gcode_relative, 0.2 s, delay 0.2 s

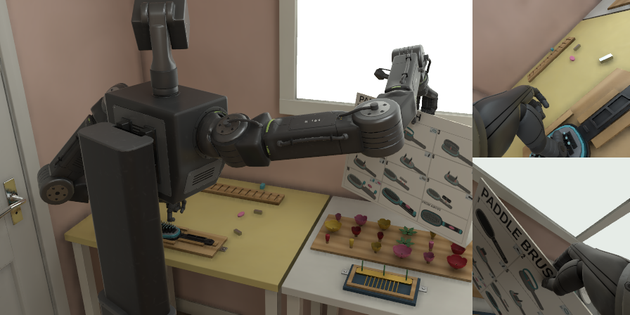R 558 -402 1283, 0 0 -100, 100 0 0, 0, tips 12 30 105, 16 42 105, 4 41 103, -11 38 102, -23 41 92. L 261 262 871, 0 0 -100, -94 -33 0, 29, tips 13 -11 91, 13 -68 91, 6 -37 62, -8 -34 56, -18 -33 50. Base. Camera -708 -958 1758, 66 64 -40, 68 -73 -4

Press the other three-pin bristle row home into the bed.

T2 G91 G1 X0.0 Y0.0 Z0.0 A0.0 B0.0 C0.0 S28.5
